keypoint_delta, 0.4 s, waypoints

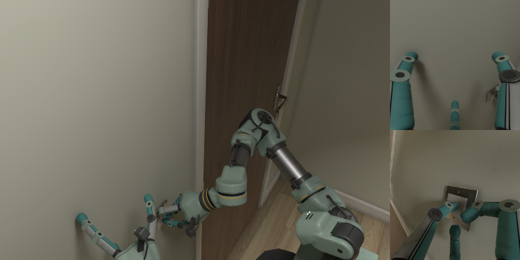R -81 922 620, -75 66 7, -47 -61 64, 10, tips 0 0 147, 17 9 108, -16 9 108. L -164 677 445, -51 7 86, 81 -30 51, 142, tips 0 82 147, 71 -41 147, -71 -41 147. Camera 2131, 0 68 74, 100 0 0

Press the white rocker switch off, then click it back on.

R489500506498496502502502497t500501500i500500501m500500500 L501500500500500500499499499
